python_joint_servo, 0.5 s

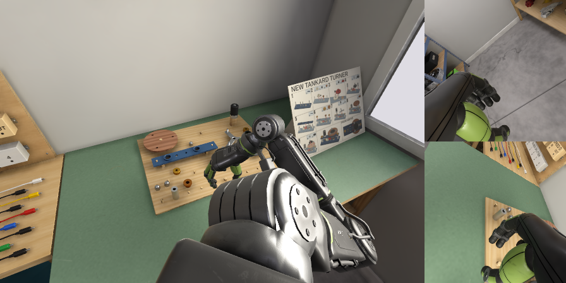R joints -41 22 75 128 84 -96 -44, 153 -465 99, 0 0 -100, 94 34 0, 38, tips 15 20 124, 23 73 125, 6 74 125, -10 41 66, -21 39 59. L joints -47 59 92 132 68 -109 41, 222 533 284, 1 0 -100, -71 -71 -1, 41, tips 15 -19 124, 21 -75 125, 4 -75 125, -13 -75 121, -28 -76 109. Torso joints 466. Base. Head -70 40. Camera 47 -79 595, 26 -72 -64, -94 -34 0
right.servo_j([-0.711, 0.385, 1.312, 2.226, 1.472, -1.674, -0.773])
right.gripper.move(0.038)
right.move_thumb(0.015, 0.020, 0.124)
right.move_index(0.023, 0.073, 0.125)
right.move_middle(0.006, 0.074, 0.125)
right.move_ring(-0.010, 0.041, 0.066)
right.move_little(-0.021, 0.039, 0.059)
left.servo_j([-0.828, 1.023, 1.614, 2.296, 1.182, -1.899, 0.716])
left.gripper.move(0.041)
left.move_thumb(0.015, -0.019, 0.124)
left.move_index(0.021, -0.075, 0.125)
left.move_middle(0.004, -0.075, 0.125)
left.move_ring(-0.013, -0.075, 0.121)
left.move_little(-0.028, -0.076, 0.109)
torso.move(0.466)
base.move(0.000, 0.000, 0.000)
head.move(-1.220, 0.698)

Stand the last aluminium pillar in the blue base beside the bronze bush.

right.servo_j([-0.480, 0.691, 0.883, 2.132, 1.392, -1.587, -0.663])
right.move_middle(0.007, 0.074, 0.125)
right.move_ring(-0.010, 0.040, 0.065)
right.move_little(-0.021, 0.039, 0.060)
left.servo_j([-0.827, 1.020, 1.618, 2.298, 1.184, -1.901, 0.714])
left.gripper.move(0.040)
left.move_ring(-0.012, -0.075, 0.121)
left.move_little(-0.028, -0.077, 0.109)
